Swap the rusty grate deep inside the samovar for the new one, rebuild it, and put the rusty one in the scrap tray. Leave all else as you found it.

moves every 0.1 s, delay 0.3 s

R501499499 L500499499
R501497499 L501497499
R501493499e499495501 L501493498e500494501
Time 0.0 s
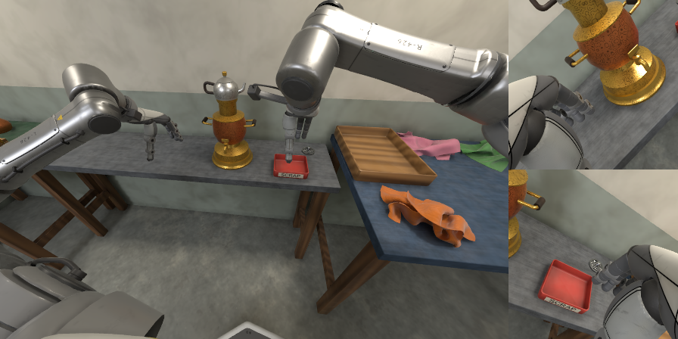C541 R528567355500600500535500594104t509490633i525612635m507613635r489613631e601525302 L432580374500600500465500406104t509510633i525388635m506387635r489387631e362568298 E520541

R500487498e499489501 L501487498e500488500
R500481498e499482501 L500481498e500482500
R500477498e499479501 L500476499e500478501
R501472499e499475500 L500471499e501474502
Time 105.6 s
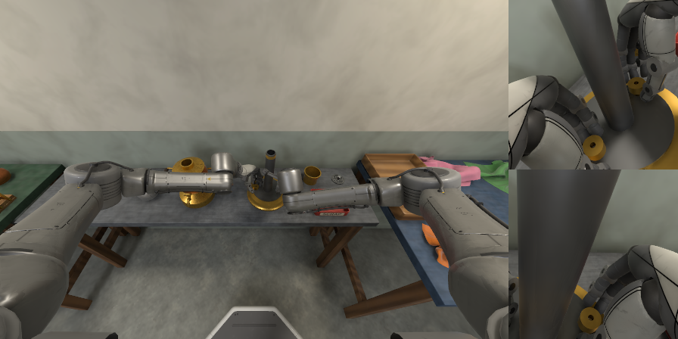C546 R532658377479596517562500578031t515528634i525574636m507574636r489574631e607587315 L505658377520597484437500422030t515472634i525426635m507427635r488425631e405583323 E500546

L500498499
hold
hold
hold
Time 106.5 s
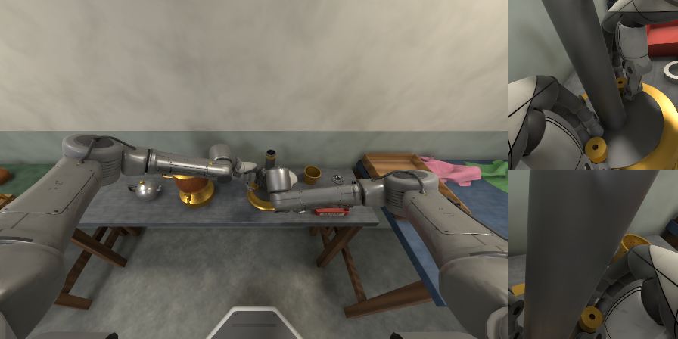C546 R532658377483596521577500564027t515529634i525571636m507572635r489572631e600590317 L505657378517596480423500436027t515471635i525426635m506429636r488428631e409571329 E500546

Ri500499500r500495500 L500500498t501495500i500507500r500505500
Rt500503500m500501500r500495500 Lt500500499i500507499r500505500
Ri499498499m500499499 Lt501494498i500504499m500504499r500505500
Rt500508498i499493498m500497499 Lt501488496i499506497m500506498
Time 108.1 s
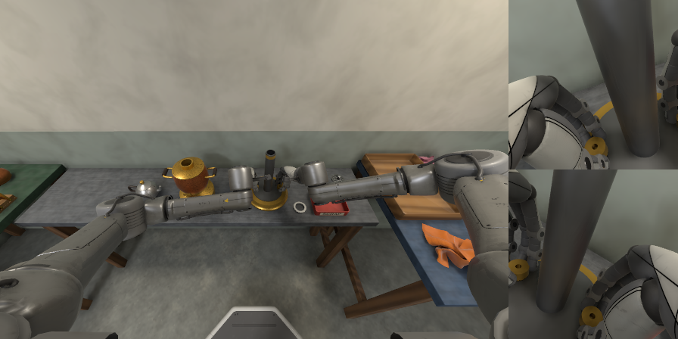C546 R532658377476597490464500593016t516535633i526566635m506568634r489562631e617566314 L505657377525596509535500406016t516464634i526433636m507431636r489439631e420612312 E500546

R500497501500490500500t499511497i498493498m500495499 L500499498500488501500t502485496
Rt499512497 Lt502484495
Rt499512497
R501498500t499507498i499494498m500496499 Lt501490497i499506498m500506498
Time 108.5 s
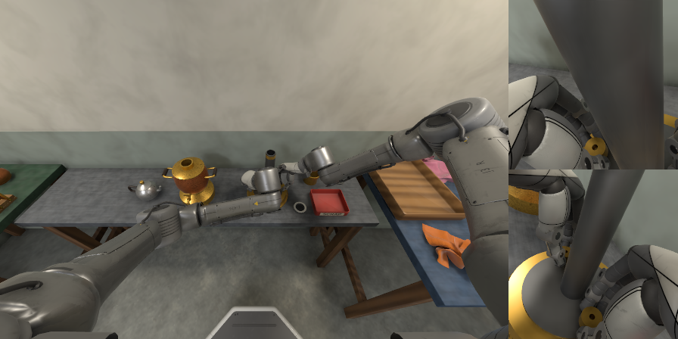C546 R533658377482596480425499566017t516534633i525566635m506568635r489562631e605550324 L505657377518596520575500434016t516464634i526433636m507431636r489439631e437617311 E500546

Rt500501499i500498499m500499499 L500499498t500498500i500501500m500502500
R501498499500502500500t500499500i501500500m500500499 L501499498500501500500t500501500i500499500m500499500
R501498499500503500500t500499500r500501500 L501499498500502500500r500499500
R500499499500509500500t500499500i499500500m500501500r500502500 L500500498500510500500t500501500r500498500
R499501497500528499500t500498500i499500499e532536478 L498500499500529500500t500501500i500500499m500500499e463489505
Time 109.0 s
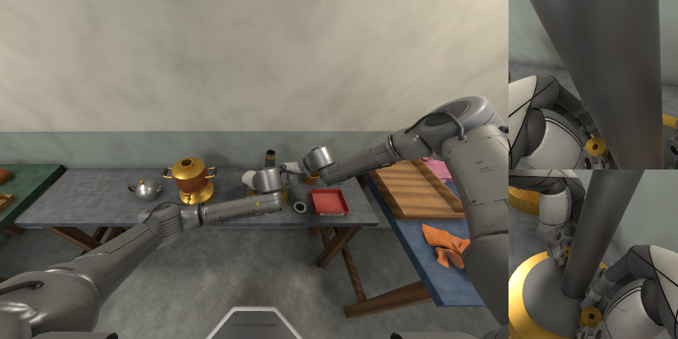C546 R533658377482596480425499566019t516534633i526568636m506570635r489562631e605550324 L505657377518596520575500434018t516465635i526432636m507430637r489439631e437617311 E500546

R499500495499547499500t499496500i499503499m500504500r500504500e543561465 L497500500500547500500t499504500i500497499m500497499r500496500
R501498495500558500500m500503501e531570465 L497499500500557500500t499507500i499494499m500494499r500490500
R501499497501561500500t500498500i500503500m500502500r500503500e506561479 L497498501499560499500r500489500
R499499498501562500500 L496498502499561499500i499498500
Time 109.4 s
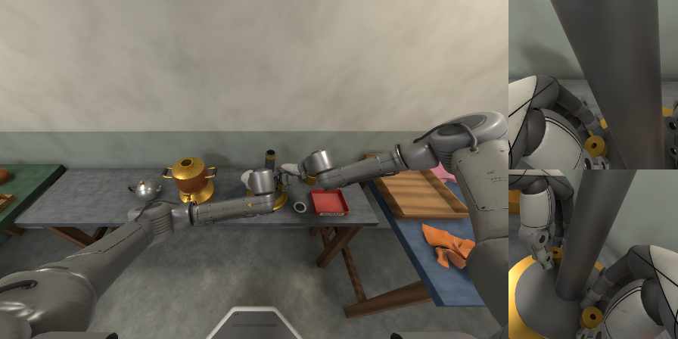C546 R532658377478596485445501583021t516532633i525568635m506571635r489564631e611556320 L505658377522597515555500416021t516466635i526430636m507429636r488437631e431615311 E500546

R497499498501559500500e469543506 L496498503499558498500m499500500e468445520
R497499498501549499500r500501500 L497498503499548498500m500501500e485444524
R498499498501538499500t500499500i500502500r500504500 L499497503499538498500i500501500m500501501
R498499499501533499500r500507500 L500497502500533499500
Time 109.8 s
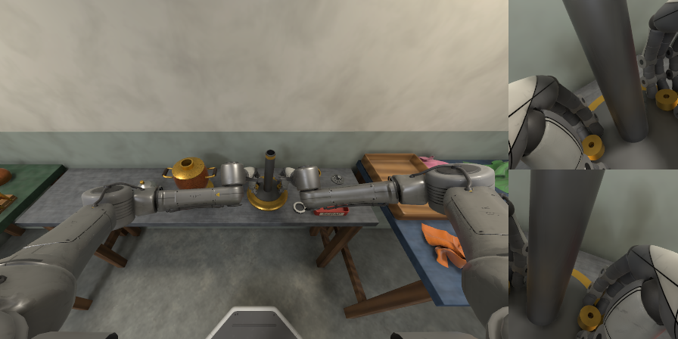C546 R533658377474596508535501594027t515530633i525572635m506573635r489568631e614584312 L505658377523597490465499406032t515473634i525425635m506424635r488426631e405595319 E500546

R498500498500528499500t500498500e470517508 L501497502500527499500
R498500499500516499500t500499501 L500497502500514499500
R499499499t500499501 Lm500501500
L499499499500501500500
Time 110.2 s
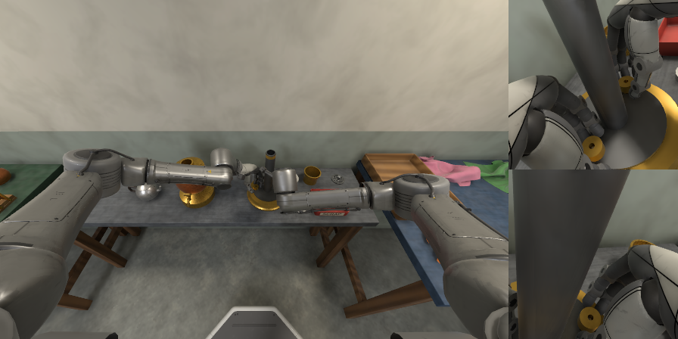C546 R532658377481596520575501567029t515529633i525574635m506573635r489574631e602593315 L505658377517597480425500434031t515473634i525426635m506425635r488427631e408574328 E500546

L500498499
L500499499500500500500
R500499500t501503500i499498500m500498500r500497500 Lt501496500i500502500m500503500r500502500
Rt501505500i499496500m500496500r500495500 L500499499500499500500t501494500i500504500m500505500r500505500
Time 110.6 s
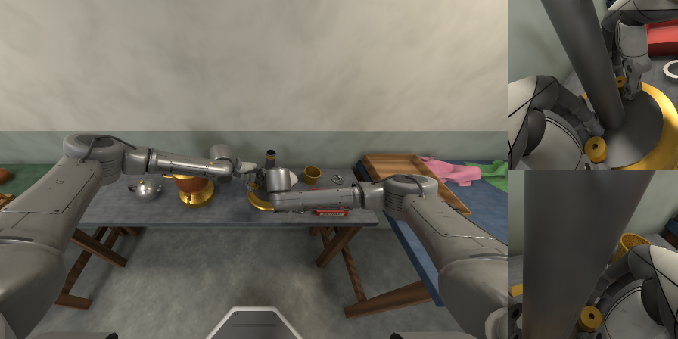C546 R532658377483596521578500563030t515528634i525574635m506573635r489575631e600593315 L505657377517596479422500437030t515473634i525426635m506426635r488426631e409570330 E500546

Rt501505500r500495500 Li500505500m500505500
Rt501504500i500496500m500496500r500495500 L501498498t501495500i500505500m500505500r500505500
Rt501504500i500496500m500496500r500495500 Lt501495500i500505500m500505500r500505500
Rt501504500i500496500m500501500r500495500 Lt500500499i500505500m500500499r500505500
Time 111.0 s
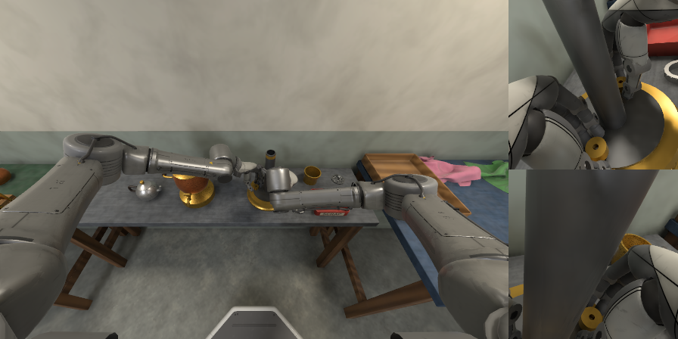C546 R532658377483596521578500563023t515532634i524571635m506570635r489570631e600593315 L505657378517596479423500436022t515468634i525430635m506430635r489430631e409571329 E500546

Rt500502499i500499500m500500499 L500499498t500494498i499502499m500502499r500504500
R500499499t501508498i500497499m500498499 Lt501488496i499504498m500503498
Rt501511496i499495498m500496499 Lt501487497i499505498m500504499
Rt500507498i500497499m500498500 Lt501489497
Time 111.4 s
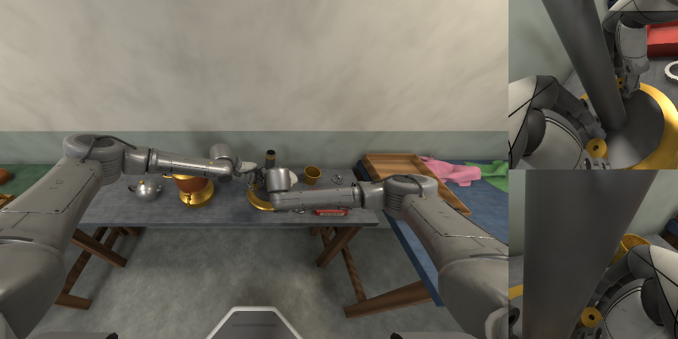C546 R532658377483596521578500563020t516533635i525569636m506570635r489565632e600593315 L505657378517596479423500436019t516467634i525432636m506431635r489436631e409571329 E500546

R500499499500495500500t500507498i499497499 L500499498500495500500t501490497
R501499499500483500500t500509498i499496499m500498500 L501500496500484500500t500490497m500505498e489532486
R501499499500473500500t501510497m500497499 L500500496500474500500t501489497i499506498e486552476
R501499499500469500500t501511497i500494498 L499499496500469500500t501488497i499506498
R502499500500462500500t501512496i500493498m500496499e530476492 L499500495500462500500t501487497i499507498m500507498
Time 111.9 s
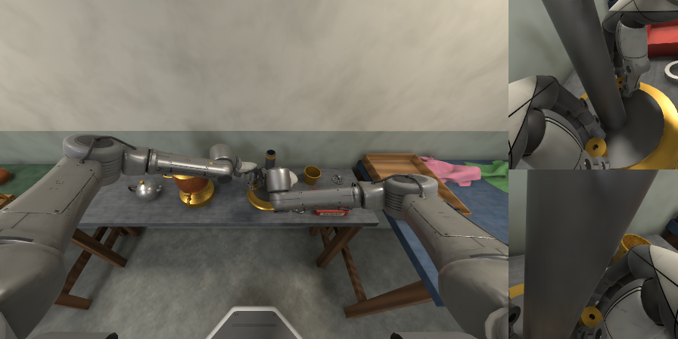C546 R532658377482596520574500567018t516535634i525568635m506569635r489564631e603591315 L505657377518596480426500433018t516465634i525432635m506431636r489436631e407576327 E500546

R502499501500450501500t501513496i499492498 L500500495500450500500t500488496m500508497
R502499501500442501500t501513496i499493498m500496499e529460495 L501500496501441500500t500489497m499509497e534556480
R502499501499438501500t501513496i499494498 L502500496501438501500t500489496i499509497e551548487
R501499502499440501500t500513496 L502499497501441501500t500489496e561537492
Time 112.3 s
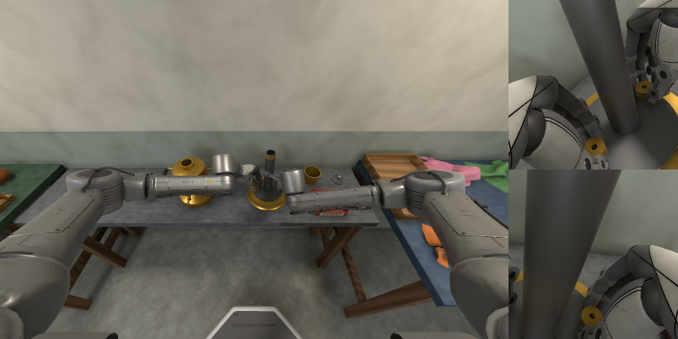C546 R532658377477597511542500591017t516535634i525568635m506569635r489564631e611585312 L505657377524596488458499409016t516463634i525432635m507430636r489436631e404592319 E500546

R499500502499445501500t500512496m500495498 L501499497500445501500t500489496
R499499503500453501500t500512496 L501499497500452501500t500488496i499507498e562518496
R500497503500471501500t500512496 L500499497500469501500t500487496m500508497
R500497502500488500500t500513496 Lt500488496
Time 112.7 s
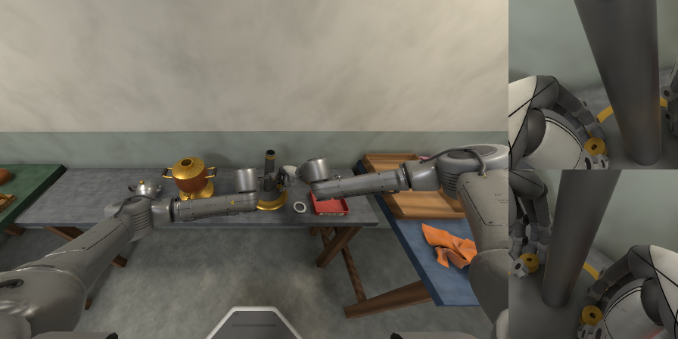C546 R532658377477597487452501588016t516536633i525568635m506569635r489564631e613559318 L505657377524596512547499412016t516464634i525433635m506430636r489436631e427615311 E500546

Rt500513496 L499499498500497501500t500488496
Rt500513496 Lt500488496
Rt500513496 Lt500488496
Rt500510497i499495498m500497499 Lt500491498i499505499m500506498
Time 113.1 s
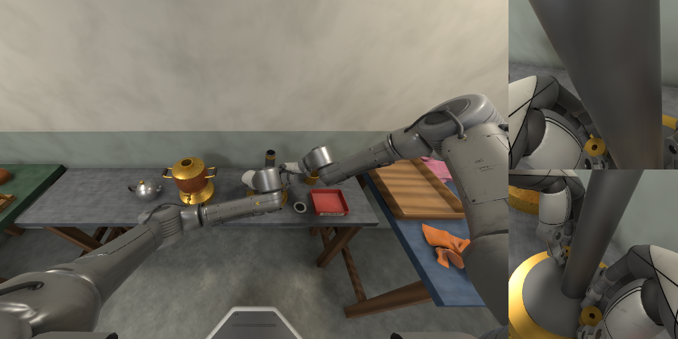C546 R532658377482596480425500566017t516535633i525567635m506568634r489564631e603549325 L505657377518596520575500434016t516464634i525433635m506431636r489436631e437617310 E500546

R501498500500501500500t500503500i500498500m500499500 L500499497500501500500t500497499i500502499m500502499
Rt500499500i500501500m500501500 Lt500501500i500499500m500499500
R501498499500502500500r500501500 L500499497500502500500r500499500
R500499499501506500500t500499500i500501500m500501500r500502500 L500499498500506500500t500501500i500499500r500498500
R499500497500521500500t500499500r500502500 L499500498500521500500t500501500m500499500
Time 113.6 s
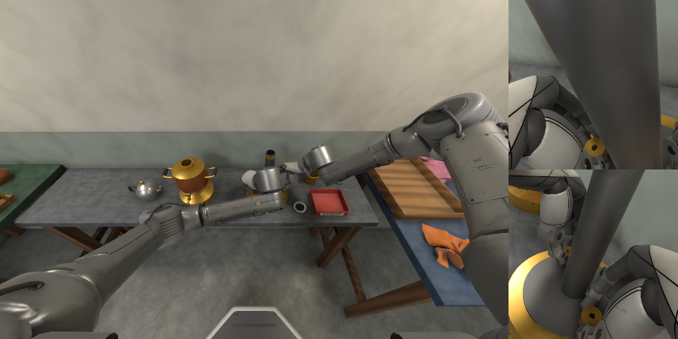C546 R533658377482596480425500566018t516535634i526568635m506569635r489564631e604549325 L505657377518596520575500434017t516465634i526432635m506430636r489436631e437617310 E500546

R499500495500537500500t500497500i500502500m500503500r500504500e544557467 L498500499499537500500t500503500i500498500m500498500r500496500e453485506
R500499495500549499500t500497500m500502500 L497499500499549500500t499505500i499496499m500496499r500493500
R500498497501556499500t500498500m500502500 L496498501500556499500t499505500i499496499r500492500e439467508
R499498497501560500500e495559484 L496499501500560499500t499504500i499497500r500494500e445459510
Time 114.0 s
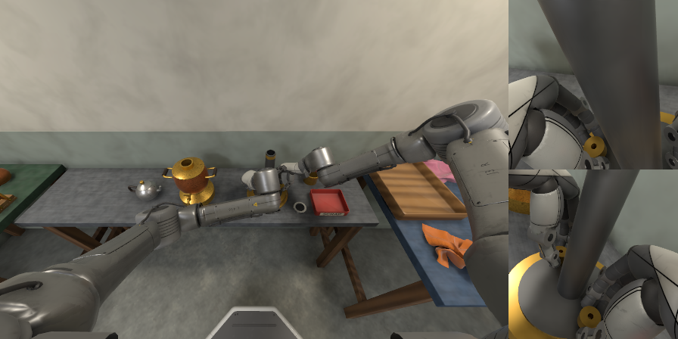C546 R533658377480596482434500575021t516533634i526570635m506570635r489566631e610554321 L506657377520596518567500426021t516466634i526430635m506428636r489435631e433617310 E500546

R497499497502561500500m500500499 L496499501499561499500i500499501m500501500e457449517
R496500497502555500500m500499500 L497498503499555498500e475444523
R496499498501544500500t500498500i499501500m500500501r500504500 L498497504499544498500i500501500
R498499499501536499500t500497500m500501501r500506500e465523510 L500497503500536498500m500501501
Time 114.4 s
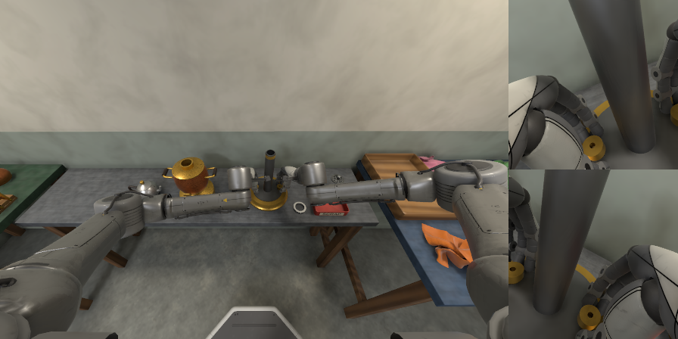C546 R533658377474596502513501599026t515531634i526572635m506573635r489569631e616584310 L505658377525597496487500401030t515471634i525425635m506424635r488426631e407599317 E500546

R498500498500533499500r500505500 L501497502500532499500
R497499498500523499500i500501500 L500497502500522499500
L499497502m500499500
hold
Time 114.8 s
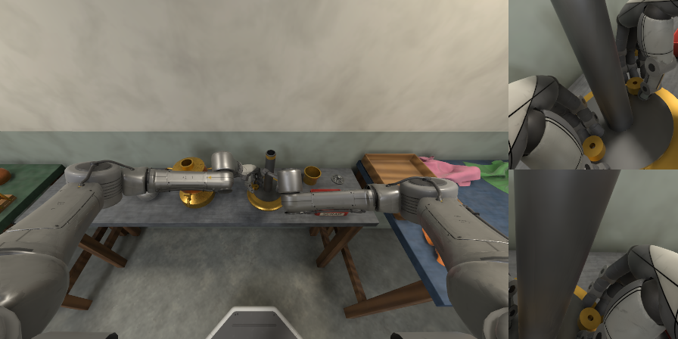C546 R533658377480596518568500574028t515529634i525573635m506573635r489573631e603594313 L505658377519596482432500427029t515472634i525426635m506427635r488426631e407577327 E500546

hold
Ri500499500m500499500r500499500 Li500501500m500502500r500501500
R499499499501499500500t500503500i500496500m500496500r500495500 Lt500497500i500504500m500505500r500504500
Rt501504500m500495500 L500499499501499500500t501496500i500505500m500505500
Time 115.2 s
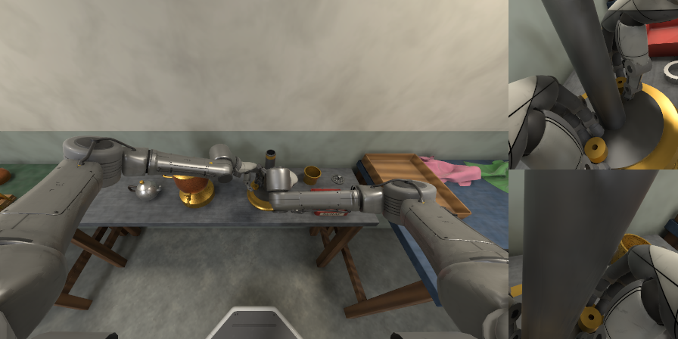C546 R532658377483596520578500563029t515528634i525574635m506573635r489574631e600596313 L505657377517596479423500437030t515472634i525426635m506426635r488426631e408572329 E500546

Ri500495500m501495500r500495500 Li500505500m500505500r500505500
Rt500503500i500495500m501495500r500494500 L500499498t500497501i500505500m500505500r500505500
Rt500502501i500498500m500501500 Lt500497501i500505500m500501500
Rt500502501i500501500m500501500r500494500 Lt501497500i499500500m500500499r500505500
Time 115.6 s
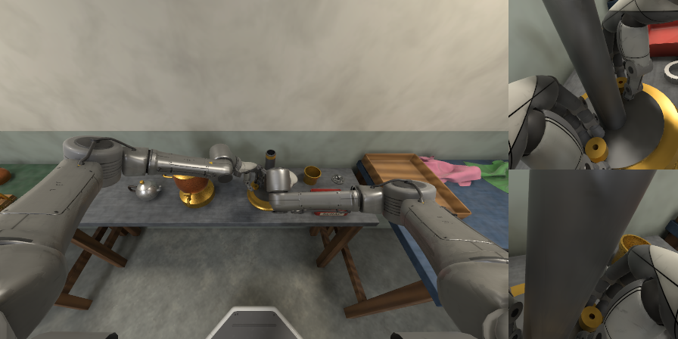C546 R532658377483596521577499564023t515531634i525570635m506570635r489570632e600596313 L505657377517596480423500436023t515469634i525430635m506431636r488430631e408573328 E500546

Rt500499500i500498499m500498499 Li499502499m500503499r500506500
Rt500505498i499495499m500496499 Lt501492497i499506498m500505498
R500499499500498500500t501510497i499491498m500494499 L500499498500498501500t501490497i499508498m500506498
R500499499500487500500t501513496i499490497m500494498e512490499 L500500496499488501500t501489497i499508498m500506498e493524490
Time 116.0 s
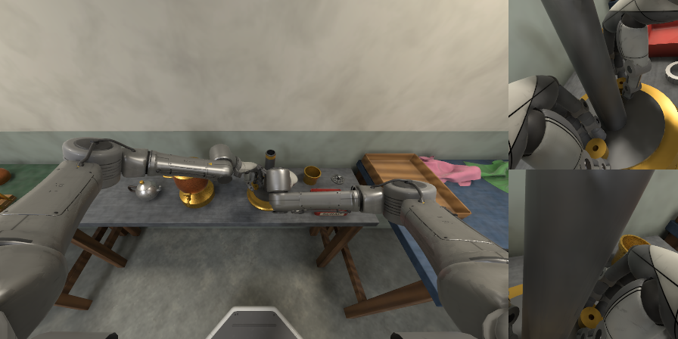C546 R532658377483596521577499564021t516533635i525569636m506570636r489564632e600596313 L505657378517596480423500436020t516468635i525432636m506431636r489434631e408573328 E500546

R500499499500475500500t501513496 L500500495500475500500t501489497e487549477
R500498499500468500500t501513496m500494498 L498499495500468500500t501487496i499508497m500507498e490558472
R501498499500462501500t501513496 L498500495501461500500t500487496i499508497m500509497e500557472
R501499500499451501500t501512497 L500500495501451500500t500489496i499509497e516558474
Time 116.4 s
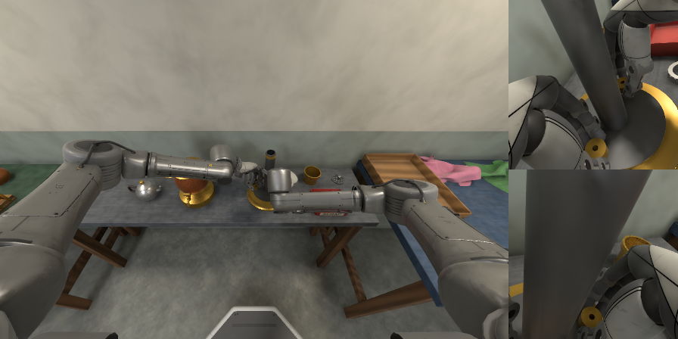C546 R532658377481596519569499572017t516534634i525567635m507568635r489562632e605593313 L505657377518596481431499428017t516466634i524433635m506432636r489439631e405582324 E500546

R502499501500442500500t500512497 L500500495501442500500t500489497e533556478
R501499500500439500500t500512497i498492498 L501500495501439500500t500489497e549549484
R500499501499442501500t500512496 L502499496501441500500t500489497e559538490
R499500501499449501500t500512496 L501499496500448500500t500489496e560527494
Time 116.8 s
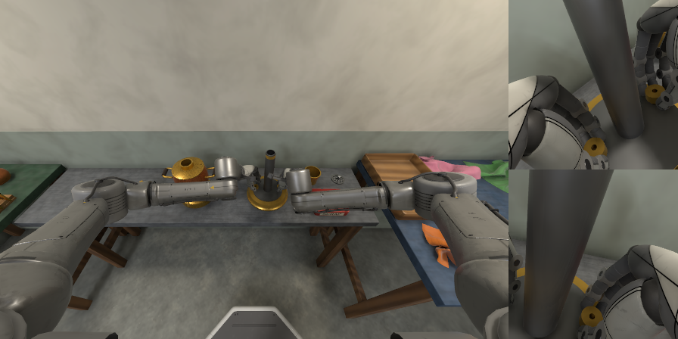C546 R532658377475597504515500599016t516535634i526567635m507568636r489562632e618580310 L505657377526597496484500401016t516464633i525433635m507430636r489439631e409605314 E500546

R498500502499455501500t500511496 L501499497500454500500t500489496e557516498
R499498502500467501500t500512497 L500499497500466501500t500489496e543505502
R500497501500484500500t500513496 L500499497500482501500t500488496
Rt501513496 L500499497500495501500t500488497
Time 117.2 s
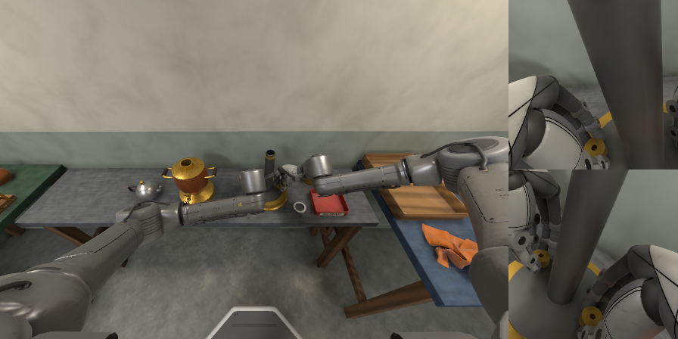C546 R532658377479597485441500581016t516535633i525566635m506568635r489562632e610555321 L505657377522596515558499419016t516464634i525433635m507431636r489439631e431617310 E500546

Rt500513496 Lt500488497
Rt500513496 Lt500488497
Rt500506499i499496499m500497499 Lt500494498i499504499m500505498
Rt500499500i500499500m500499500 L500499497500501500500t500500499i500501500m500501500
